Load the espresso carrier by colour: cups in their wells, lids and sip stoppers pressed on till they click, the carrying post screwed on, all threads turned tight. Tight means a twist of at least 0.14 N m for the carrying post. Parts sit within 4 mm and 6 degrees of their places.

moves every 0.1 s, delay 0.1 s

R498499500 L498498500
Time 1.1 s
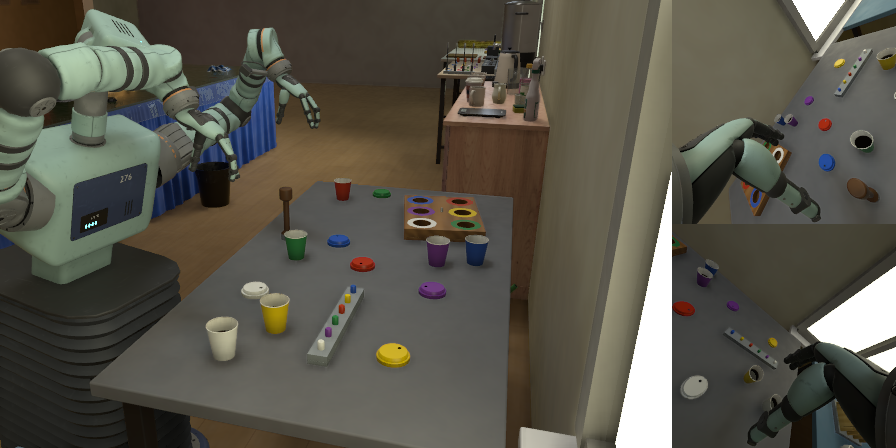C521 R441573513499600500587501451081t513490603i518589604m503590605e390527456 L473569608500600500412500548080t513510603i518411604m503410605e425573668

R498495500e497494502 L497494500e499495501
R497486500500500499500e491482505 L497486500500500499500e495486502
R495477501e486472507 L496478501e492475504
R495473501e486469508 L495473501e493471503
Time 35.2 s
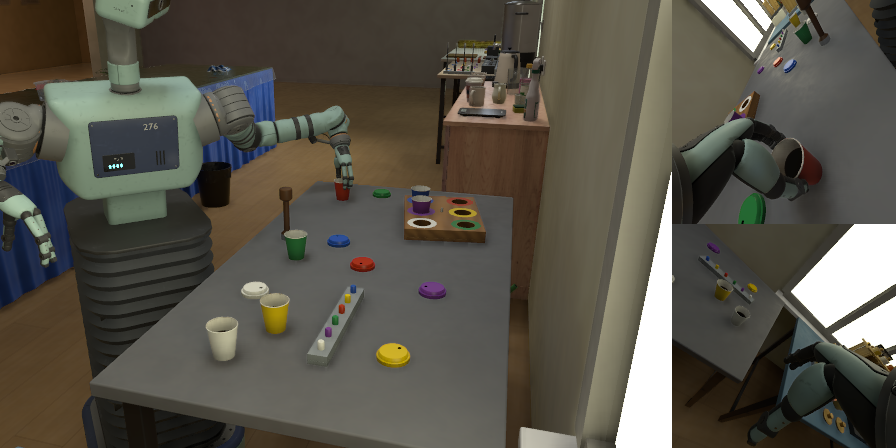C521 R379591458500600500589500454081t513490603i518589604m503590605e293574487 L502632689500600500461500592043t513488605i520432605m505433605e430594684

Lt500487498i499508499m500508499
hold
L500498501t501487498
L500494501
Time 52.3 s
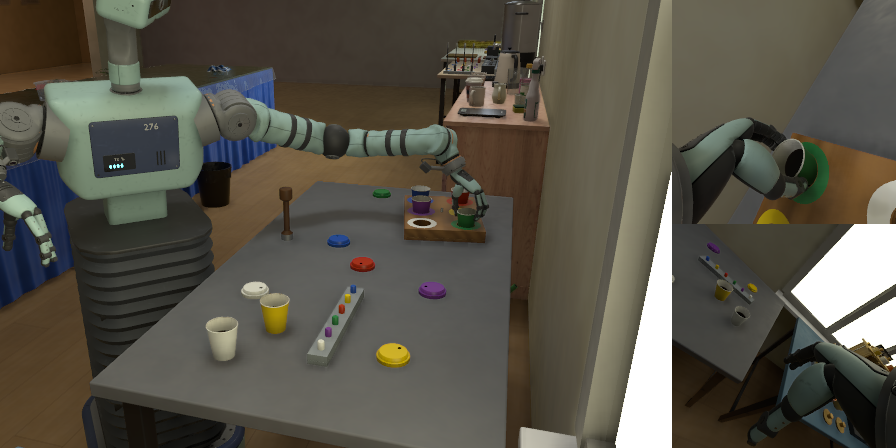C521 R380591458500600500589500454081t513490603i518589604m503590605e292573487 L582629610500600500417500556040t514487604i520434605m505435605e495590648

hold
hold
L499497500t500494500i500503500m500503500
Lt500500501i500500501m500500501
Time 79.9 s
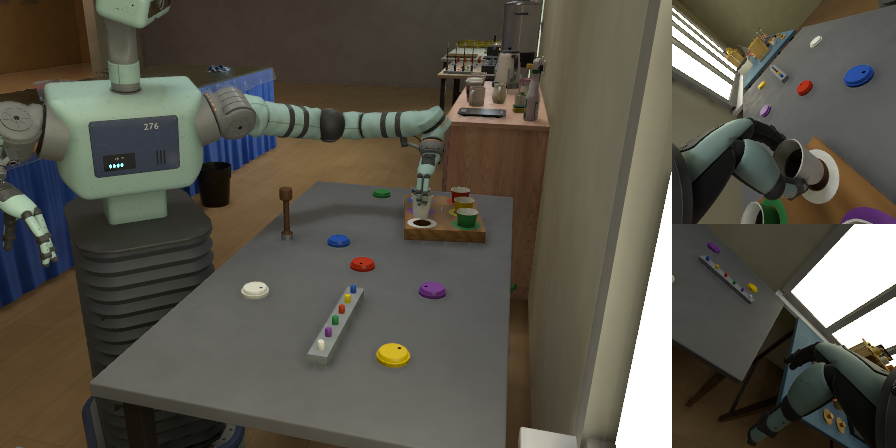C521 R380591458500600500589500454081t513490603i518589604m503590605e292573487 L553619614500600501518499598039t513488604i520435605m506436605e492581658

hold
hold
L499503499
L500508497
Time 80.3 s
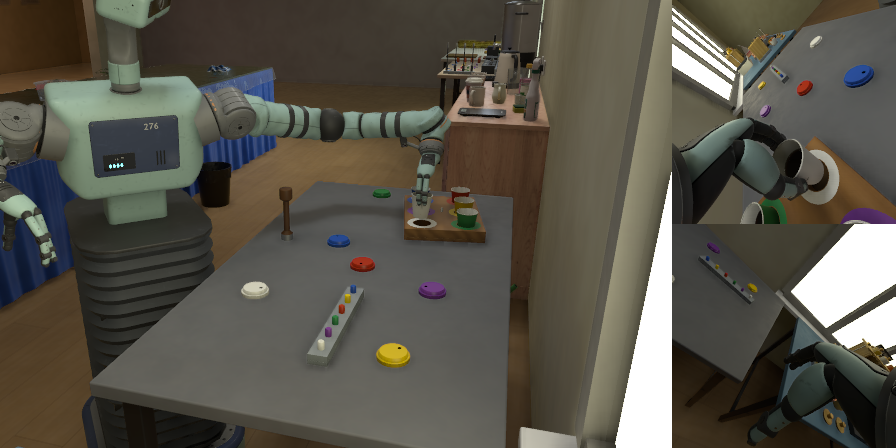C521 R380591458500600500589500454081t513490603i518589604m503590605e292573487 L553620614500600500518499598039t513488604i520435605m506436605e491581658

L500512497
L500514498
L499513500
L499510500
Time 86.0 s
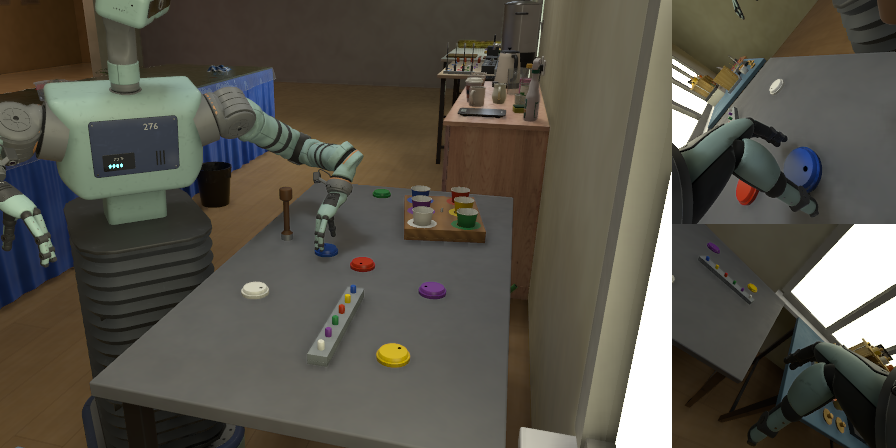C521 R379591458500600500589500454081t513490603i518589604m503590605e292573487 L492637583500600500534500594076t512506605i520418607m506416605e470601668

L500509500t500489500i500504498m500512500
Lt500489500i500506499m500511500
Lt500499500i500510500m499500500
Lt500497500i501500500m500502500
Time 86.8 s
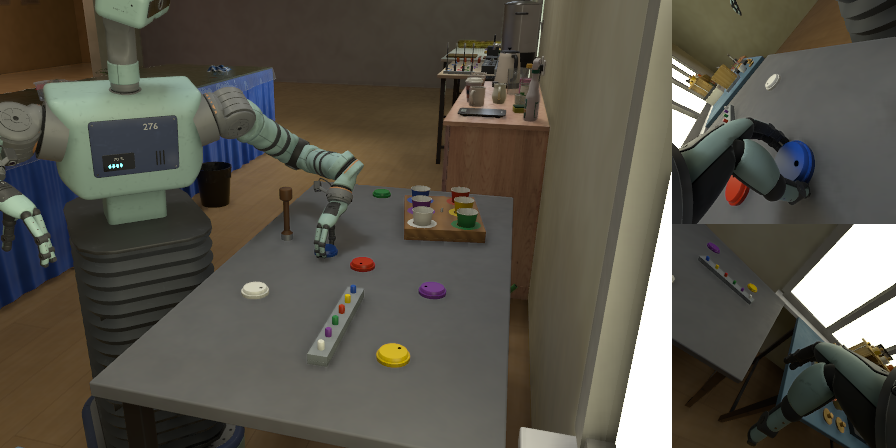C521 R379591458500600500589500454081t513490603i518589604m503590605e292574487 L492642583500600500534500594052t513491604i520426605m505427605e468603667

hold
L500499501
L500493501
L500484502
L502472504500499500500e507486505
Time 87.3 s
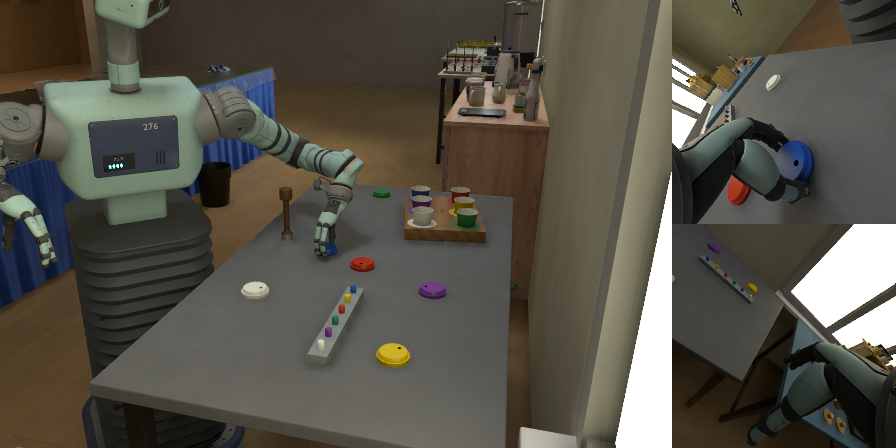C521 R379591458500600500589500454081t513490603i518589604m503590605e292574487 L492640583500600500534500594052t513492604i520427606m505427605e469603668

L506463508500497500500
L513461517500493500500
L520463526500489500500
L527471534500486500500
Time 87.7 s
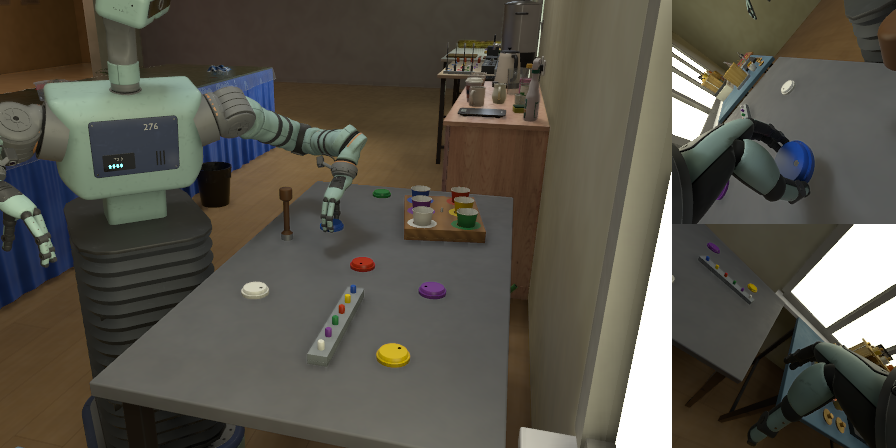C521 R379591458500600500589500454081t513490603i518589604m503590605e292573487 L497625588500600500527500596052t513492604i520427606m505428605e471594672

L531481538500484500500e484492513
L533491541500483500500
L534497542500482500500
L535498542501482499500
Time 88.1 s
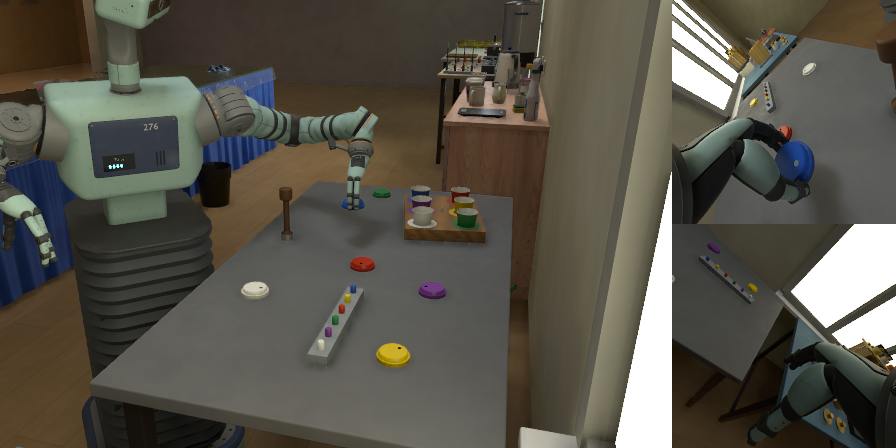C521 R379591458500600500589500454081t513490603i518589604m503590605e292574487 L512618607499600499499501600052t513492604i520427606m505428605e463588679

L535499542501482499500
L534499542500481500500
L534499543500481500500
L534499543501482499500e502500499
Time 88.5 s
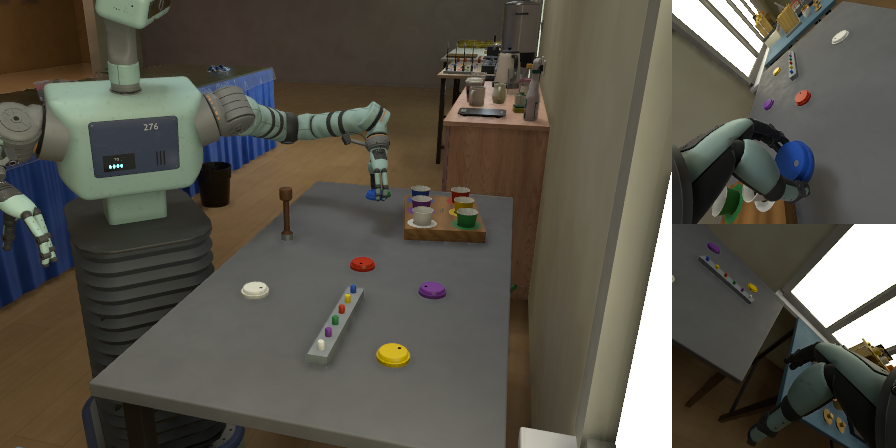C521 R379591458500600500589500454081t513490603i518589604m503590605e292574487 L526618622499600499475501597052t513492604i520427606m505428605e461587680

L534499543501482499500e504501498
L534499543501482499500e508499497
L534500542501481499500t500483498i498508500m501510498
L533501541501482499500
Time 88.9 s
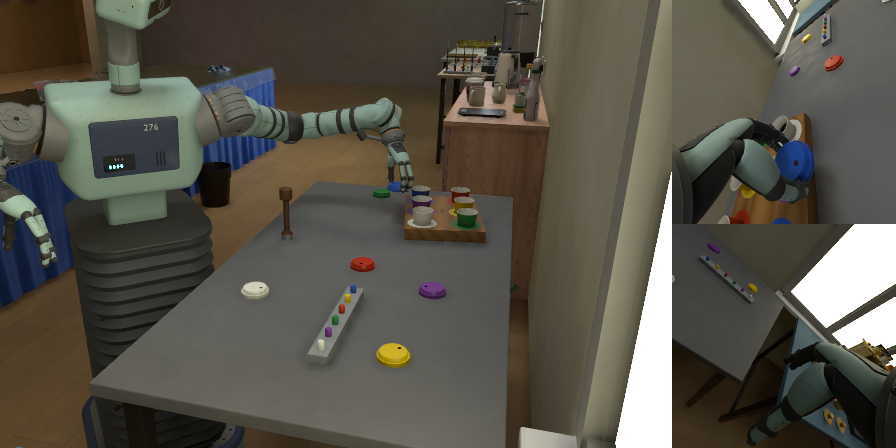C521 R380591458500600500589500454081t513490603i518589604m503590605e292574487 L543618643500600499447500585052t513492604i520427606m505428605e463587679

L532502540501483500500
L528503535501485500500
L522504528501487499500
L514503520501491499500
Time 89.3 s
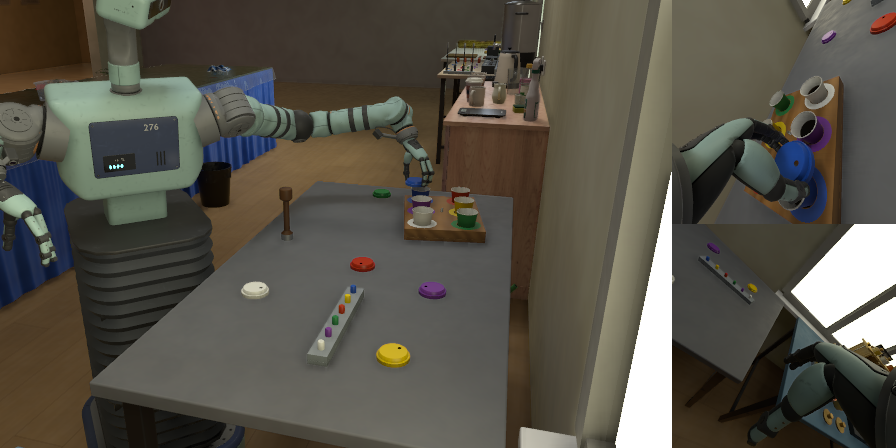C521 R380591458500600500589500454081t513490603i518589604m503590605e292574487 L555620656499600499431500573052t513492604i519426606m505428605e469585677

L508501512501495499500
L503499506
hold
hold
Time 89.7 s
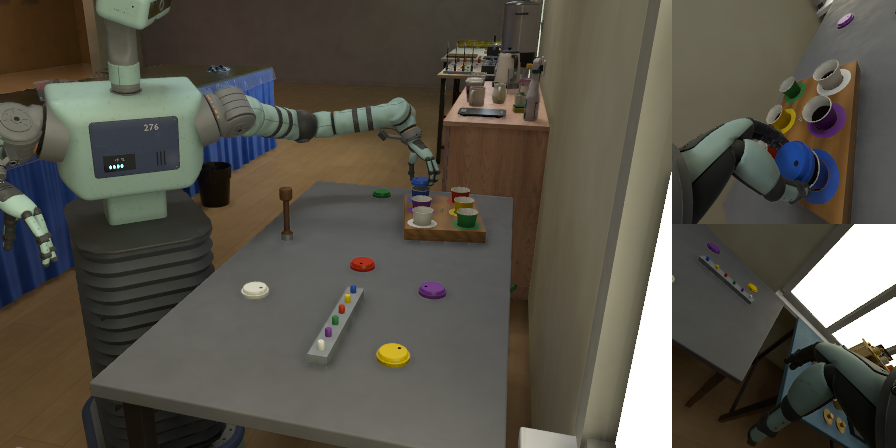C521 R380591458500600500589500454081t513490603i518589604m503590605e292574487 L558621661500600500427500568052t513492604i519426606m505428605e471585675

hold
L499503501500499500500t500474495i499513499m501514497
L499508501500498500500t501470494i499515499m500516497
L499508500t501469494m500517497
L499506500500499500500t503469493
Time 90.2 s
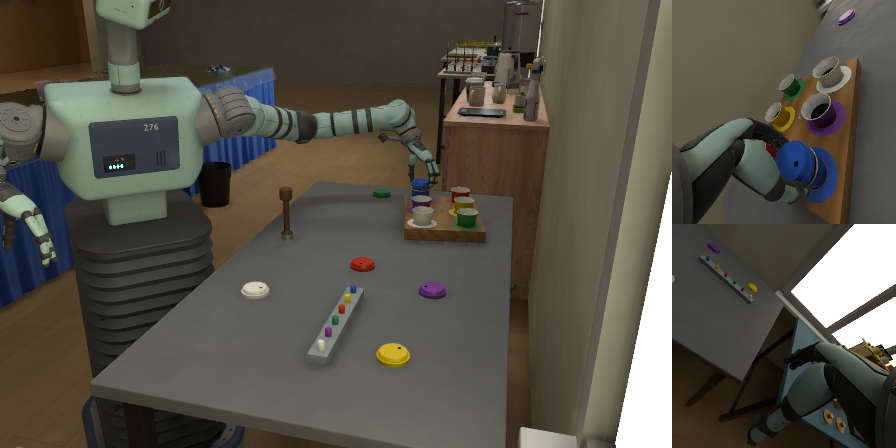C521 R380591458500600500589500454081t513490603i518589604m503590605e293574487 L558623661500600500425500567051t511491604i520427605m506428605e471586675

L499504500
L499504500
L499504501
L499506501
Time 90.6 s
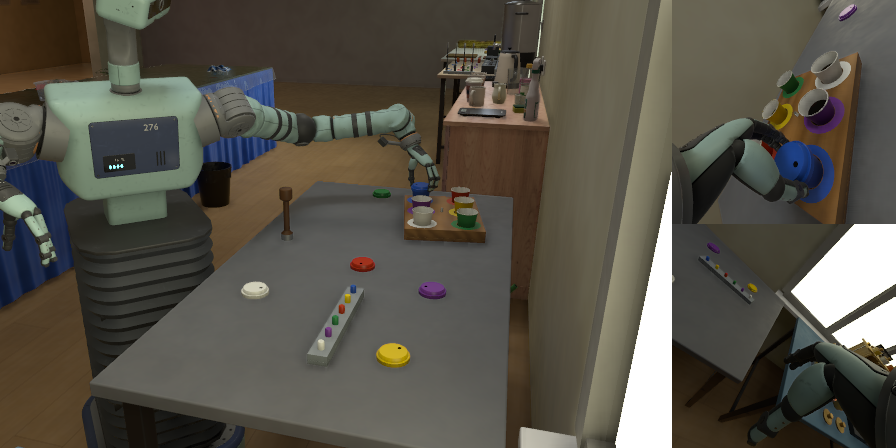C521 R379591458500600500589500454081t513490603i518589604m503590605e293574487 L558625661500600500425500566051t511491604i520427605m506428605e471587675

L499508501500500500500
L499510501
hold
hold
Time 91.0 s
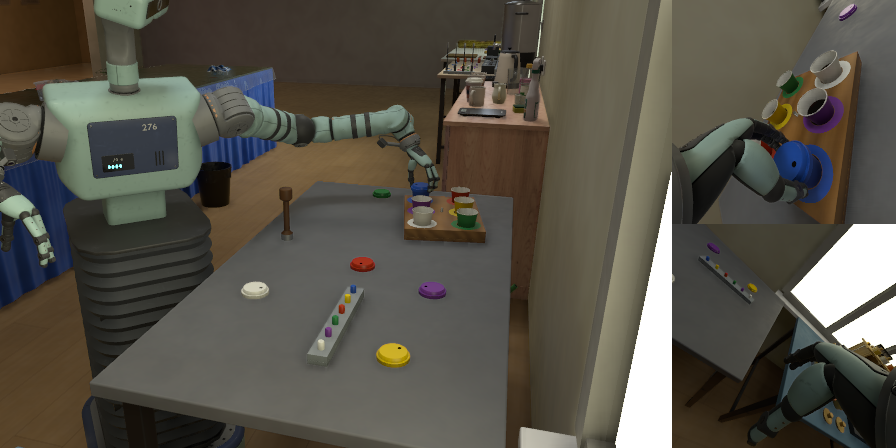C521 R379591458500600500589500454081t513490603i518589604m503590605e293574487 L558626661501600500425501566051t510491604i520428605m505428605e471588674

hold
L499505501t502484498i500507500m500508499
L499501502t500499500i500500501m500500501
L500500502t500501500i500499500m500499500
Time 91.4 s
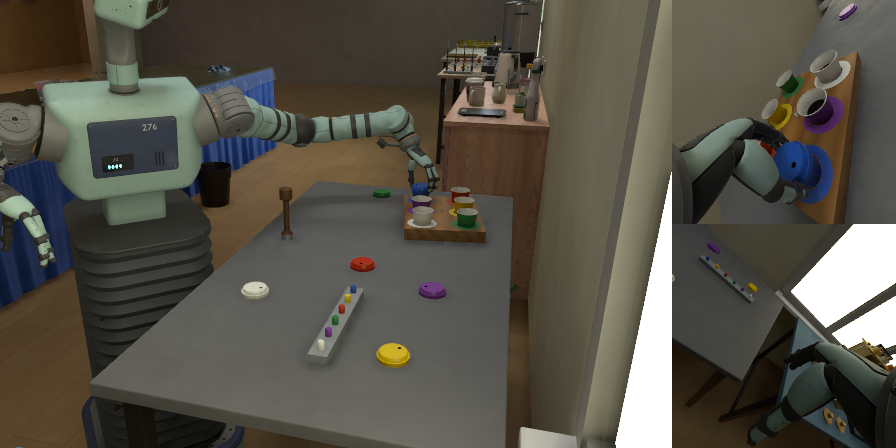C521 R379591458500600500589500454081t513490603i518589604m503590605e293574487 L558626661501600500425501566051t509492604i520428605m505428605e470588674

Lt500501500i500499500m500499500
L499499501t500501500i500498500m500498500
L498497501t500502500i500497500m500497500
L499490501t502510500i500492500m500492500
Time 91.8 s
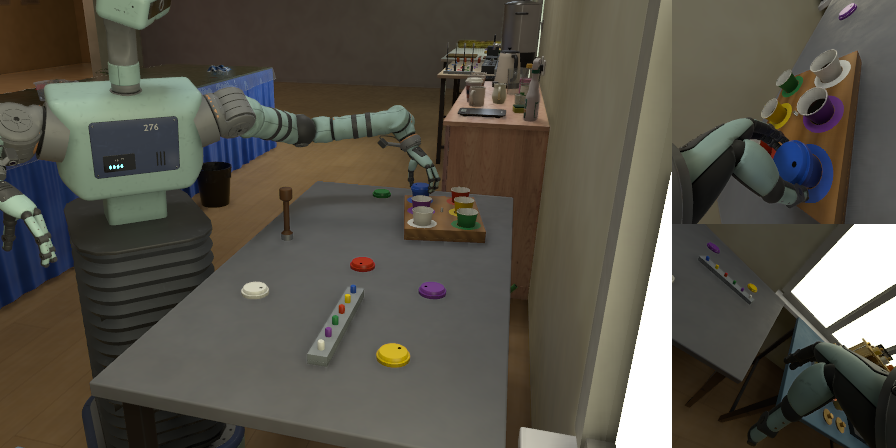C521 R380591458500600500589500454081t513490603i518589604m503590605e292574487 L558626661500600500425500566056t510494604i520425606m505426605e470588675

L499484500t502514500i500488499m500488500
L499480498t502511500i500491499
L498480496500501500500i500497500m500496500
L497487486500503500500t501500500
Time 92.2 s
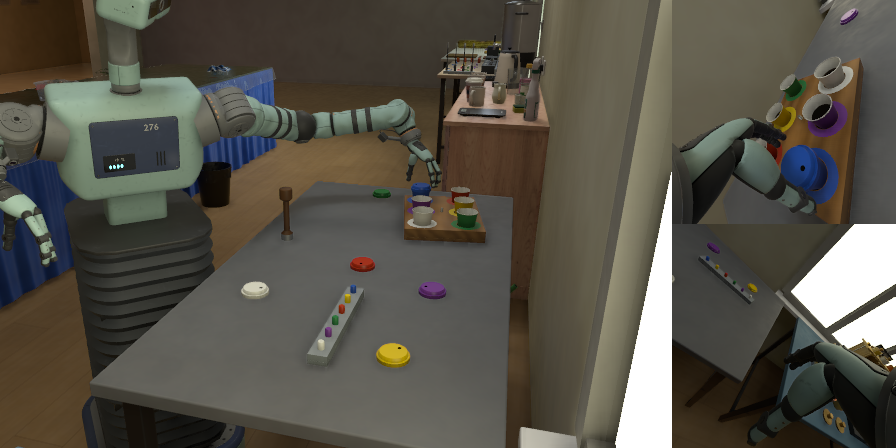C521 R380591458500600500589500454081t513490603i518589604m503590605e292574487 L558620661500600500425500566080t511507604i520414605m505414606e471585676

L497494474500505500500
L497498461500507500500
L496499451500508500500
L495498447499509500500
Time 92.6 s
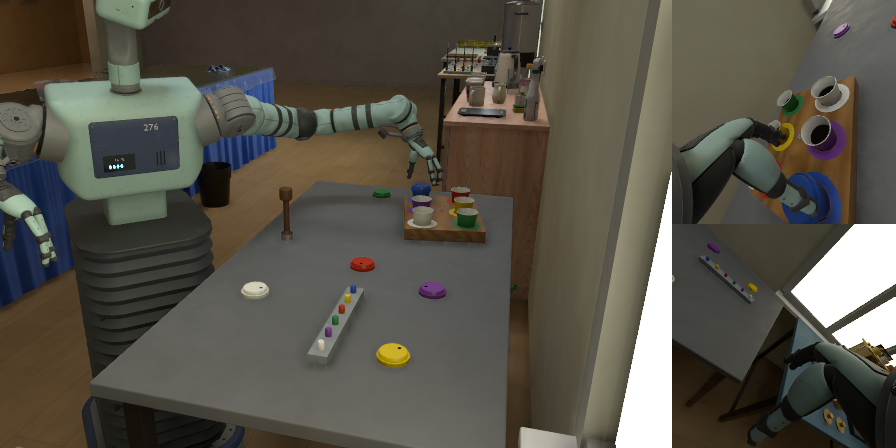C521 R379591458500600500589500454081t513490603i518589604m503590605e293574487 L557617649500600501430499571080t512507604i520414605m505414606e472584675

L495498446499509500500
L495498446499509500500e515505487
L495498446499510500500e517504485
L495498446499510500500
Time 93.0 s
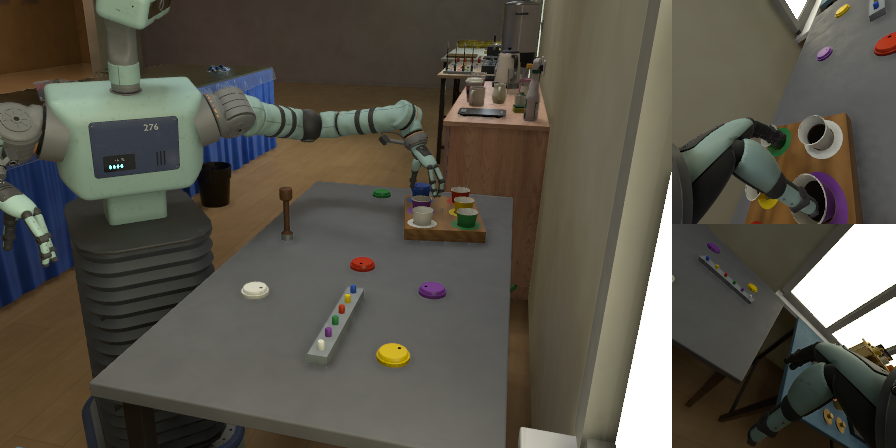C521 R380591458500600500589500454081t513490603i518589604m503590605e292573487 L555617622500600501442500581080t512507604i520414605m505414606e479585670

L495498446499509500500
L495498446500509500500
L495498446500510500500
L495498446499510500500
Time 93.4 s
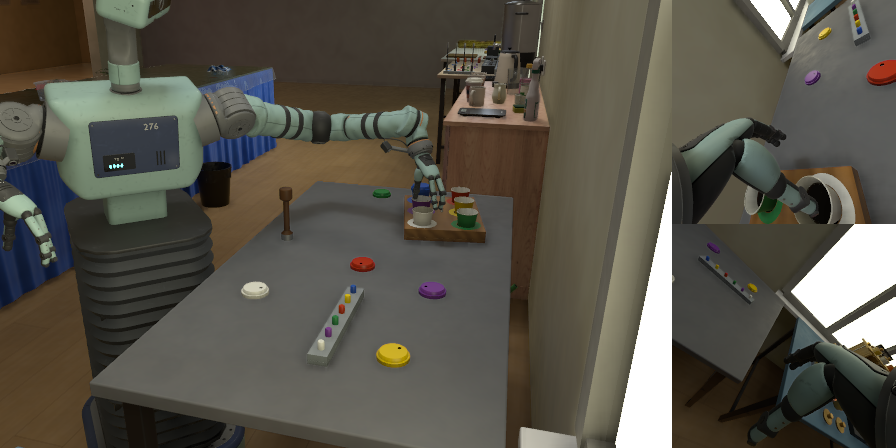C521 R380591458500600500589500454081t513490603i518589604m503590605e292574487 L554618601500600501452499588080t512507604i520414605m505414606e486583664

L495498446499509500500
L495498447499509500500
L496497447499510499500
L496497446499509499500
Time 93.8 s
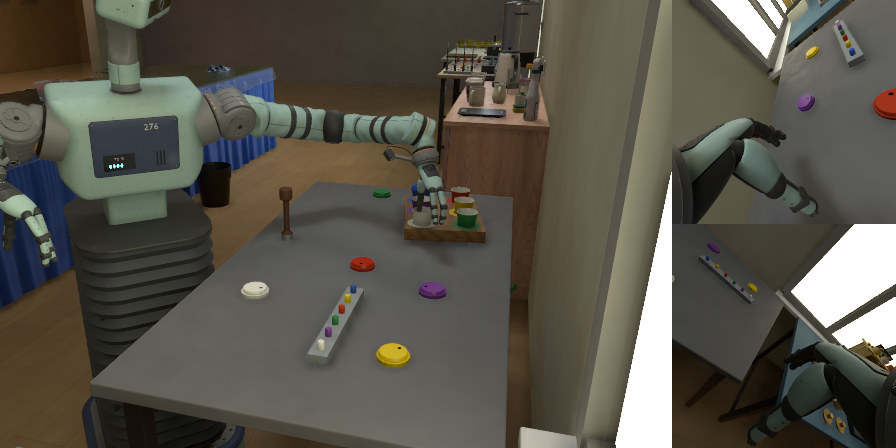C521 R380591458500600500589500454081t513490603i518589604m503590605e292573487 L552618577499600501466499594080t512507604i520414605m505414606e496581651

L495498446499509500500e519504458
L496502447499509500500e516511454
L496507448499509500500e512516452
L496517452499509500500
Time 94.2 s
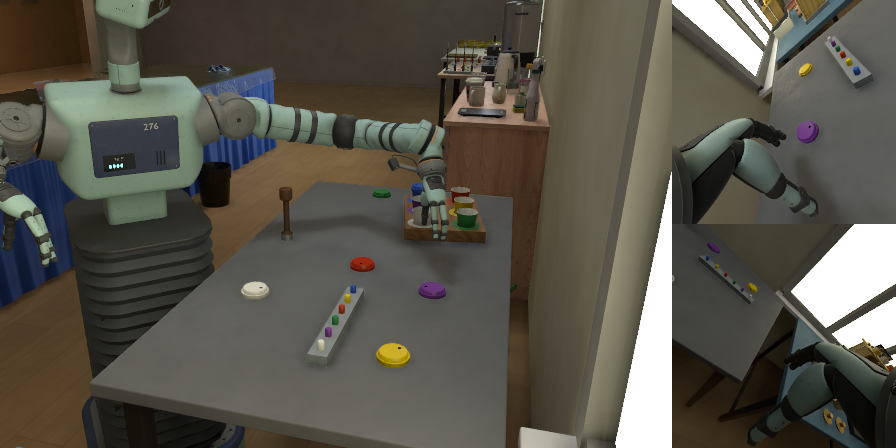C521 R380591458500600500589500454081t513490603i518589604m503590605e292573487 L550618553500600501479499598080t512507604i520414605m505414606e504581634

L496526457499508499500
L496529466499506499500
L497528475499504500500
L498520486
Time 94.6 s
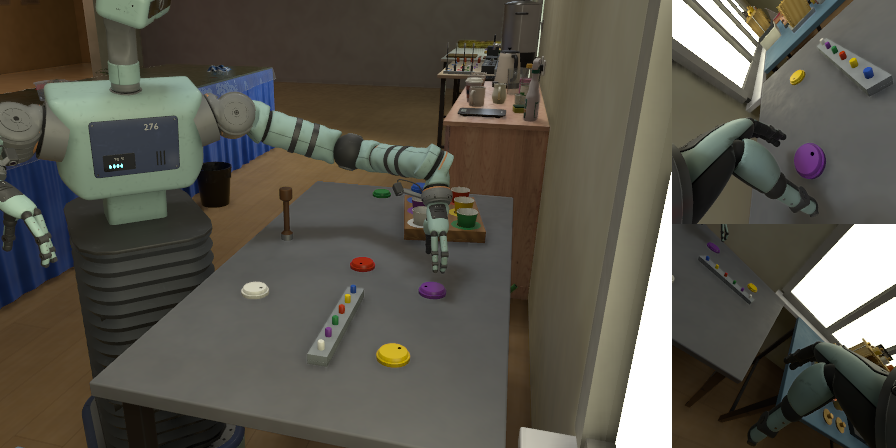C521 R380591458500600500589500454081t513490603i518589604m503590605e292573487 L549629534500600501491499600080t512507604i520414605m505414606e505590615

L498511494499501499500
L498504499
hold
L499499501
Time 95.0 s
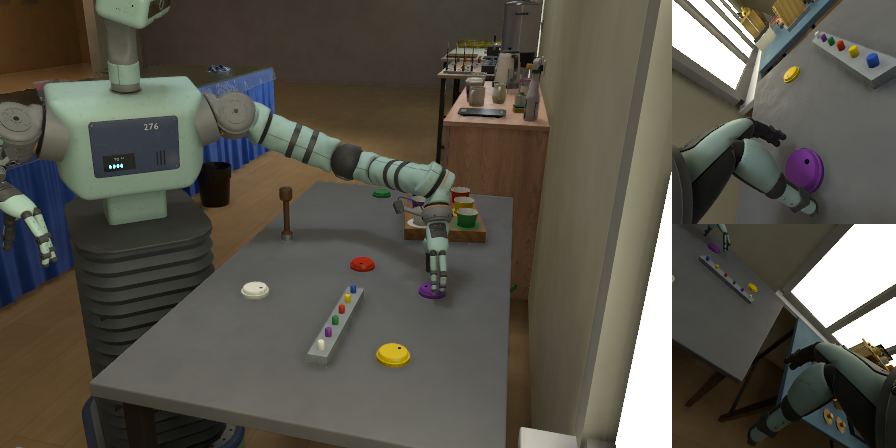C521 R379591458500600500589500454081t513490603i518589604m503590605e292573487 L549635530500600500493500600080t512507604i520414605m505414606e504594611

hold
L500500501t500496500i500501500m500502499
L500507501t500491500i500507500m500507500
L500514500t500487500i500510500m500512500
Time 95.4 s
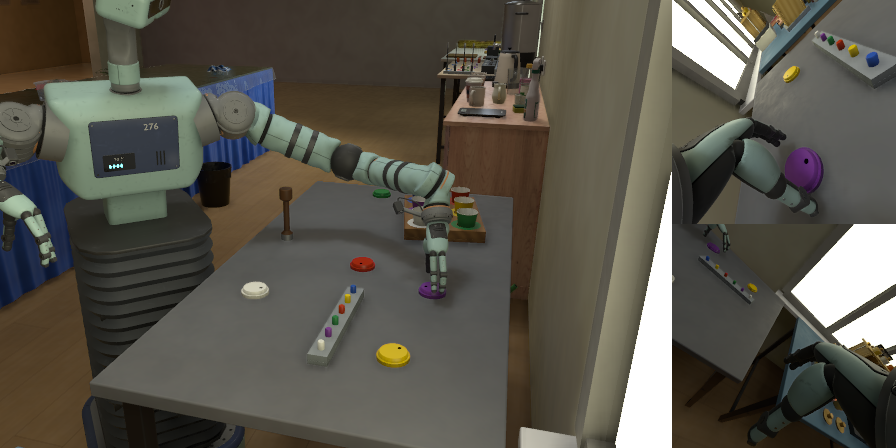C521 R379591458500600500589500454081t513490603i518589604m503590605e292573487 L549636530500600500493500600079t512506604i520414606m505415605e504594611

L500513500t500488500i500510499m500512500
L499509500t500488500i500510500m500512500
L499504501t500493500i500511500m500510500
Lt501495500i500501500m500501500
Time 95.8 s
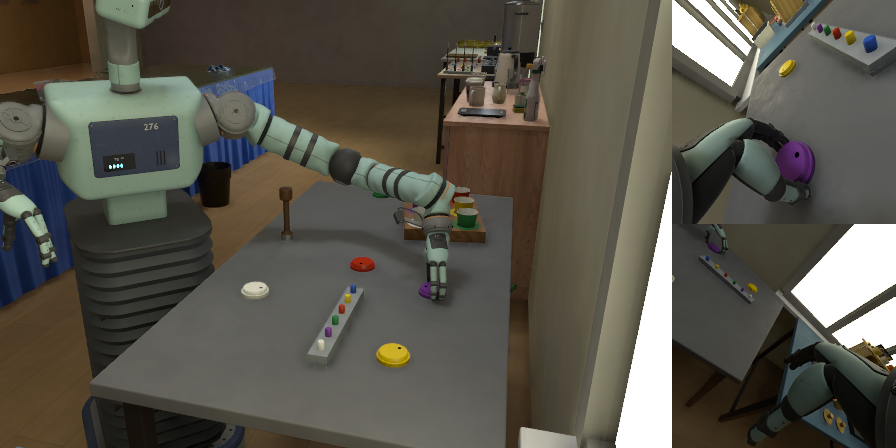C521 R379591458500600500589500454081t513490603i518589604m503590605e292573487 L549642530500600499493501600054t512493604i520426605m505427605e503597609

L499501501501500500500t501488499i499503500m500503499
Lt502481498i499505500m500505499
Lt502480498i499508500m500507499
Li499509500m500508499
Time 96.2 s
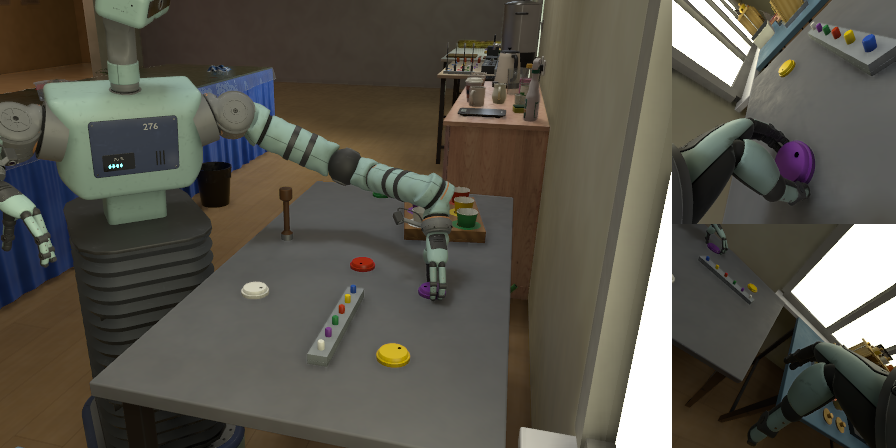C521 R379591458500600500589500454081t513490603i518589604m503590605e292573487 L549642530500600500493500600052t512492604i520427605m505428605e503597609

hold
hold
L500493501
L500484502
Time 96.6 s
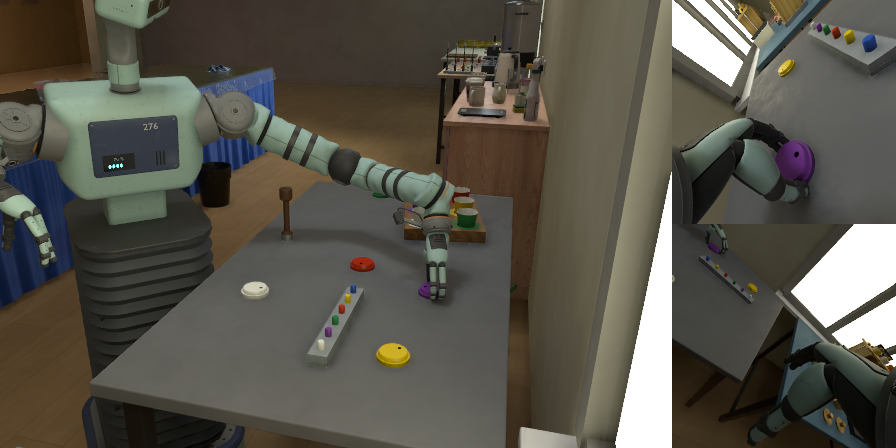C521 R379591458500600500589500454081t513490603i518589604m503590605e292573487 L549642530500600500493500600052t512492604i520427605m505428605e503597609

L499470506
L499460513
L500458525
L501462537500499500500
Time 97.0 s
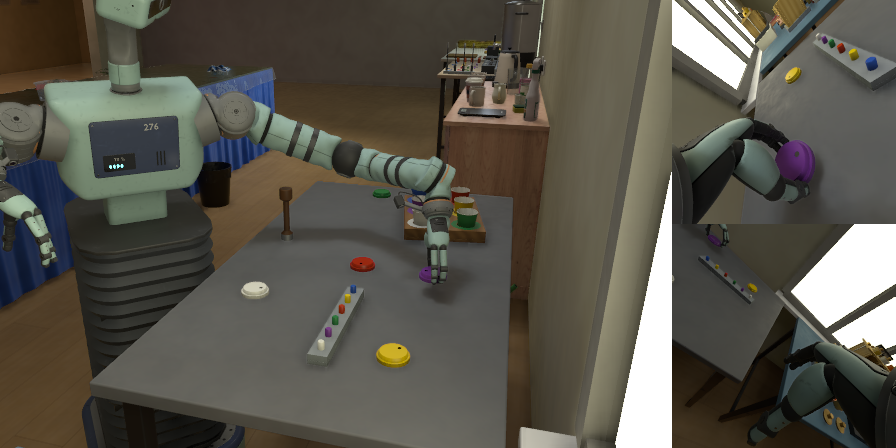C521 R380591458500600500589500454081t513490603i518589604m503590605e292573487 L549631532500600500493500600052t513491604i520427605m505428605e505592613

L502472547
L503483552500499501500
L503491555
L502497556
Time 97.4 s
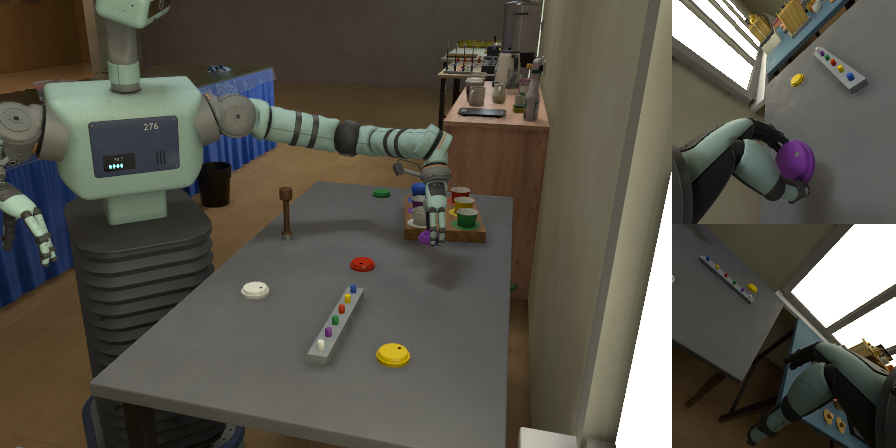C521 R379591458500600500589500454081t513490603i518589604m503590605e292573487 L550618551501600500492500600052t513491604i520427605m505428605e505583631

L502499556500499500500
L502499557e484503532
L502499558e484504528
L503499557501499501500e483504525
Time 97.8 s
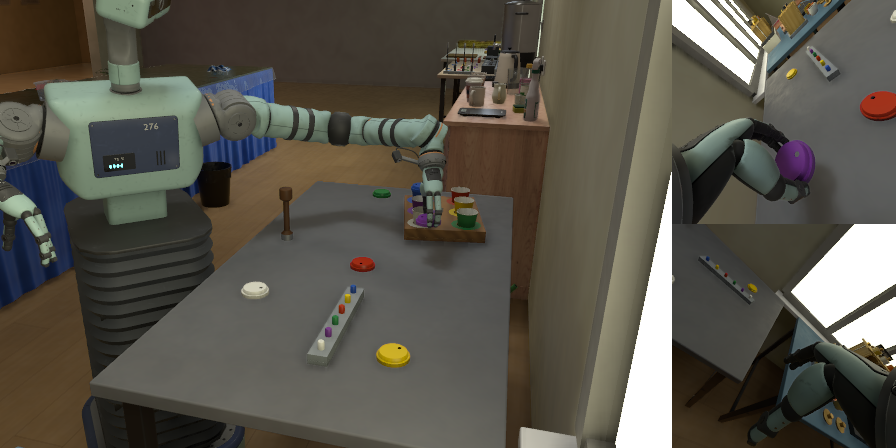C521 R379591458500600500589500454081t513490603i518589604m503590605e292574487 L552618579501600499491501600052t513491604i520427605m505428605e496582651

L503499557
L503500557501499500500
L503499557t500482498
L502499557501499500500
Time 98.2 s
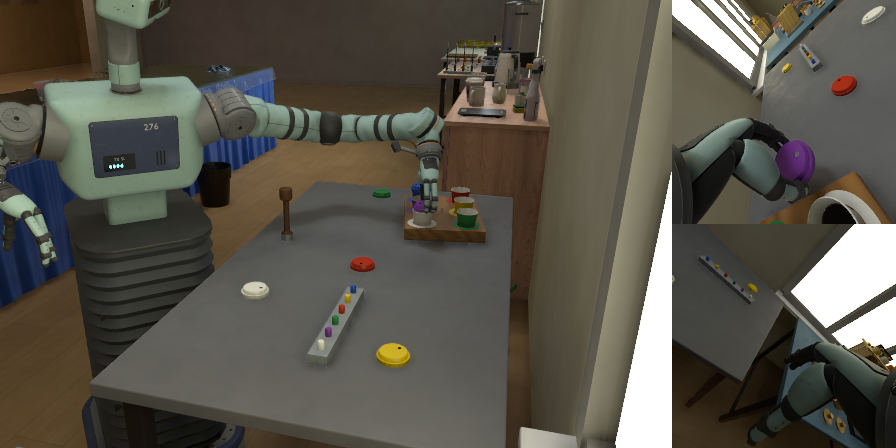C521 R380591458500600500589500454081t513490603i518589604m503590605e292574487 L553618600500600499490501599052t513491604i520427605m505428605e490583658

L502501557
L502503555500498500500
L502504547
L501505539
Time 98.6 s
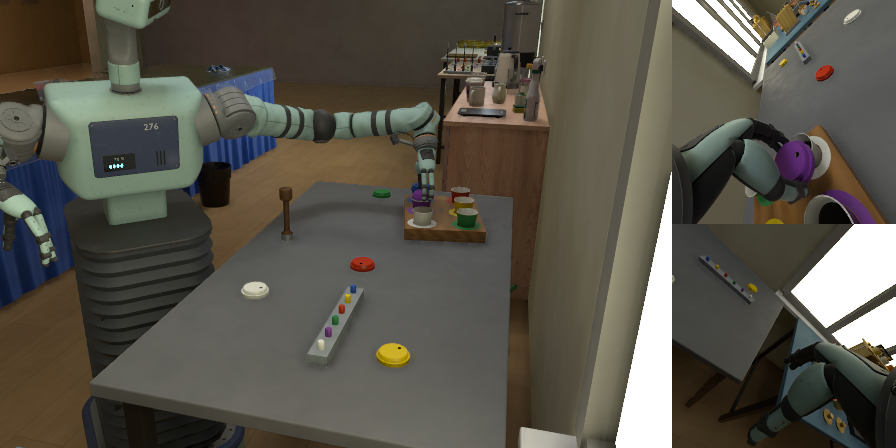C521 R380591458500600500589500454081t513490603i518589604m503590605e292574487 L555618624500600499488501599052t512491604i520427605m505428605e485583665

L501503528
L500501517
L499499508
hold
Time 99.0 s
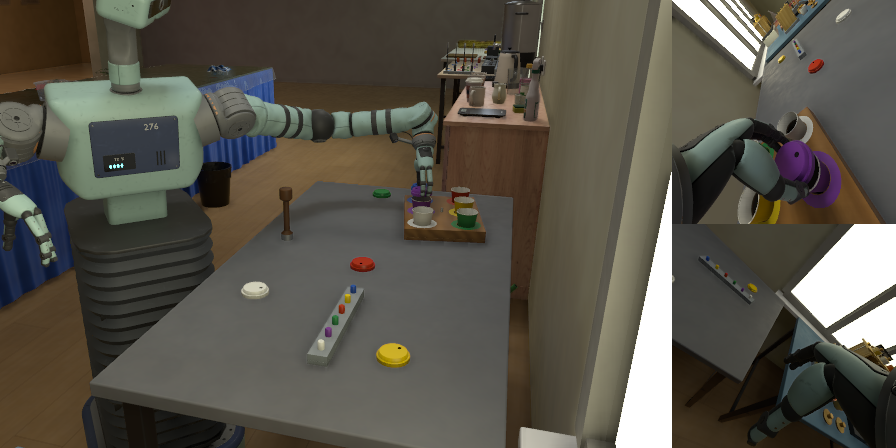C521 R380591458500600500589500454081t513490603i518589604m503590605e292574487 L556620637500600499488501599052t512491604i520427605m505428605e484583666

hold
hold
hold
hold
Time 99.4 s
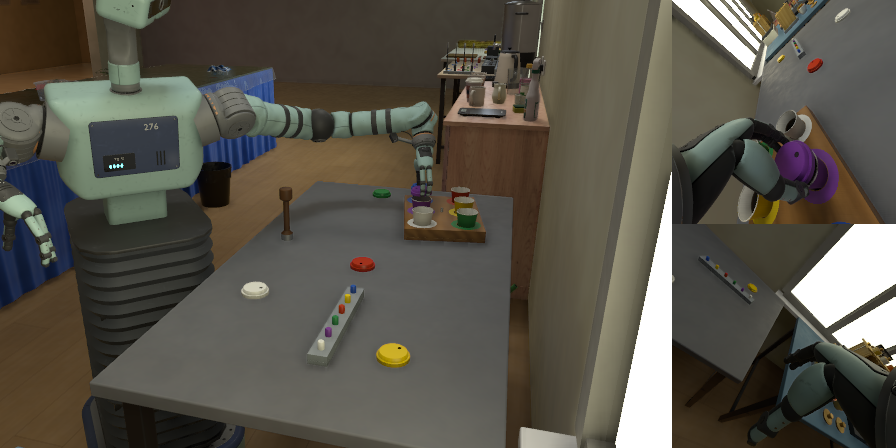C521 R380591458500600500589500454081t513490603i518589604m503590605e292574487 L556620637500600500488500599052t512491604i520427605m505428605e484582666

L498498500
hold
hold
hold
